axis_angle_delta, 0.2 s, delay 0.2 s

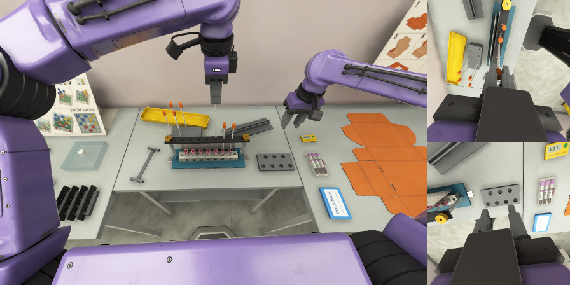R 478 -297 222, 0 0 -100, 0 -100 0, 37. L 465 -25 363, 0 0 -100, -100 3 0, 11. Base. Head -3 56. Camera 121 -4 650, 56 -3 -83, -5 -100 0

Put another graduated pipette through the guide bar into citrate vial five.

right position: 0.0 0.0 0.0
left position: 0.0 0.1 -1.1; gripper: 0.8
base: 0.0 0.0 0.0
head: 0.0 -0.1
